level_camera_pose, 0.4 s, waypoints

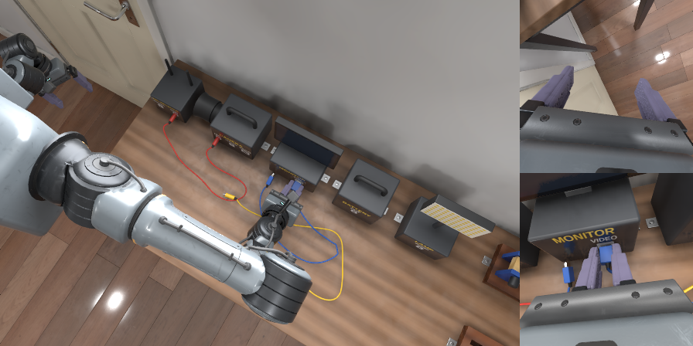R 90 1171 302, 41 58 71, 87 -1 -50, 20. L -563 1154 587, 30 94 -13, -89 23 -40, 94. Base. Camera 2110, -1 96 28, 100 1 0
R522793325541558571587499450020 L359788397530594487411523460094 B500500500

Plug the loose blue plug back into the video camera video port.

R524793328542556571587499450000 L360788398530594487411523460094
